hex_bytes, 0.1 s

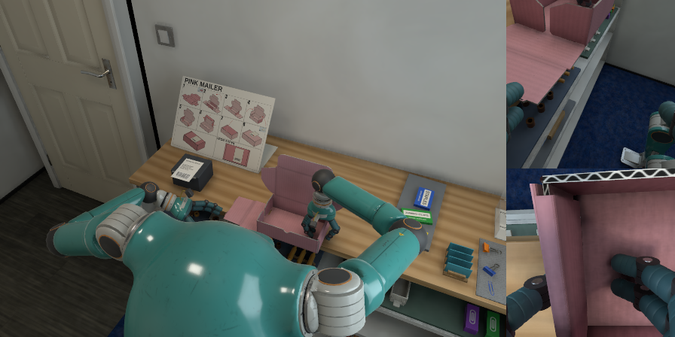R 209 1051 886, 4 100 -2, -91 4 42, 37, tips 0 -29 145, 12 25 145, -12 25 145. L -149 1033 924, 88 44 -18, -14 -11 -98, 117, tips 0 68 146, 12 -64 147, -12 -67 147. Base. Camera 1890, -1 65 76, 100 1 0

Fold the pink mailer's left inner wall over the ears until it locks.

800800800800800800A2A80080080080081280980080080075F7E284A87984B8552768007F3801800813801800811800800800800
